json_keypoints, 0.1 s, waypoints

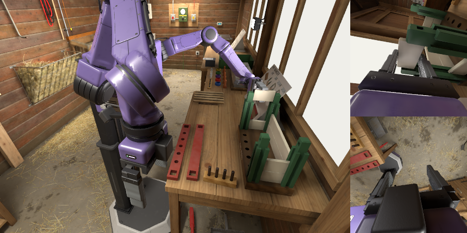R 367 -459 328, 0 0 -100, 0 -100 0, 94. L 625 244 242, 38 -92 0, 0 0 -100, 55. Base. Camera 505 -679 638, -30 80 -53, 94 34 -2
{"right": {"points": [366.6, -459.0, 447.6, 366.7, -402.1, 327.6, 366.8, -516.1, 327.7]}, "left": {"points": [579.1, 354.9, 242.6, 625.2, 244.2, 204.8, 625.3, 244.0, 279.7]}, "base": [0.0, 0.0, 0.000]}

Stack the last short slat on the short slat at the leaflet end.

{"right": {"points": [367.1, -458.4, 447.2, 367.1, -401.5, 327.2, 367.2, -515.5, 327.3]}, "left": {"points": [578.8, 354.9, 197.6, 624.6, 244.3, 164.2, 625.3, 244.0, 229.2]}, "base": [0.0, 0.0, 0.001]}
